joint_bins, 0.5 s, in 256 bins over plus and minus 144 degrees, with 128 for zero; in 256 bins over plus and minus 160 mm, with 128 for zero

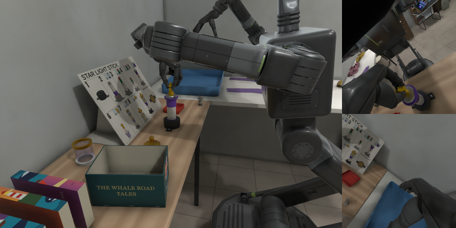R joints 128 85 -70 115 95 -101 30, 374 -403 334, 0 0 -100, 100 0 0, 96, tips 15 -12 123, 21 106 124, 4 106 125, -13 107 122, -28 104 102. L joints 113 7 -98 64 140 -109 -113, 447 10 183, -4 2 -100, 100 7 -4, 6, tips 15 -34 124, 24 -55 126, 7 -56 124, -10 -42 56, -22 -42 51. Torso joints 183. Base. Camera 198 812 415, 28 -88 -39, -96 -29 -3

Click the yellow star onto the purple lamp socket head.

128 128 128 128 128 128 128 255 128 128 128 128 128 128 128 128 128 128 128 128 128 128 128 129 128 127 128 129 129 127 0 128 128 128 128 128 128 128 128 128 128 128 128 128 128 128 127 128 128 128
